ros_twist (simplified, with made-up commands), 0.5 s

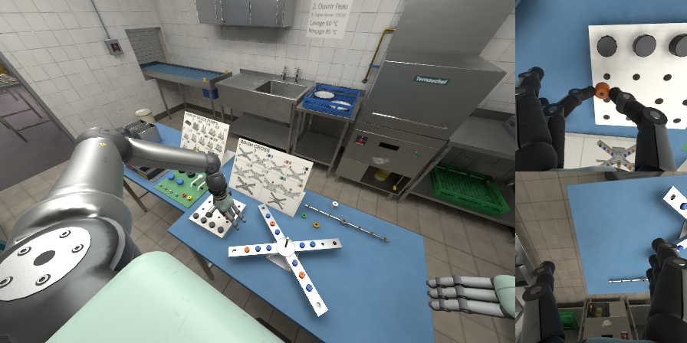R 396 -322 336, 0 0 -100, 0 100 0, 126, tips 0 -75 145, 23 74 147, 0 74 147, -23 74 147. L 437 390 76, 0 -8 -100, 7 99 -8, 17, tips 0 19 144, 23 -80 144, 0 -15 146, -23 -83 143. Base. Head 30 43. Camera 126 43 786, 63 37 -69, 50 -86 0

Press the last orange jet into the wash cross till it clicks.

right_twist: {linear: {x: 0.001, y: -0.001, z: -0.001}, angular: {x: 0.00, y: 0.00, z: 0.00}}
right_gripper: {position: 0.126}
right_thumb: {thumb_x: 0.000, thumb_y: 0.000, thumb_z: 0.000}
right_index: {index_x: 0.000, index_y: 0.000, index_z: 0.000}
right_middle: {middle_x: 0.000, middle_y: 0.000, middle_z: 0.000}
right_ring: {ring_x: 0.000, ring_y: 0.000, ring_z: 0.000}
left_twist: {linear: {x: 0.107, y: -0.223, z: 0.067}, angular: {x: 0.00, y: 0.00, z: 0.00}}
left_gripper: {position: 0.002}
left_thumb: {thumb_x: 0.000, thumb_y: 0.000, thumb_z: 0.000}
left_index: {index_x: 0.000, index_y: 0.000, index_z: 0.000}
left_middle: {middle_x: 0.000, middle_y: 0.000, middle_z: 0.000}
left_ring: {ring_x: 0.000, ring_y: 0.000, ring_z: 0.000}
cmd_vel: {linear: {x: 0.000, y: 0.000}, angular: {z: 0.000}}
head: {pan: 0.00, tilt: 0.00}
